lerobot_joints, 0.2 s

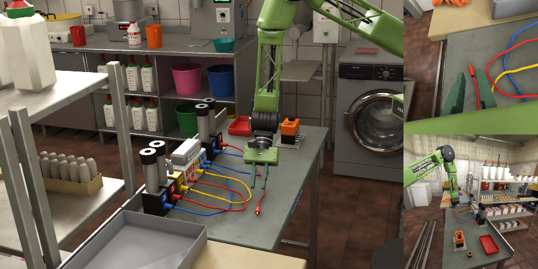R joints 1 54 121 -68 -43 7, 812 143 72, 33 63 -71, 89 -46 0, 24. Torso joints 768. Base. Camera 1205 1421 845, -16 -91 -39, -98 20 -7
{"j1.pos": 0.7, "j2.pos": 54.0, "j3.pos": 120.8, "j4.pos": -68.1, "j5.pos": -42.9, "j6.pos": 6.7, "grip.pos": 23, "t1.pos": 768.3, "forward.pos": 0.0, "left.pos": 0.0, "turn_left.pos": 0.0}

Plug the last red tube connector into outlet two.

{"j1.pos": 0.2, "j2.pos": 54.9, "j3.pos": 119.1, "j4.pos": -72.4, "j5.pos": -43.4, "j6.pos": 8.0, "grip.pos": 23, "t1.pos": 768.5, "forward.pos": 0.0, "left.pos": 0.0, "turn_left.pos": 0.0}
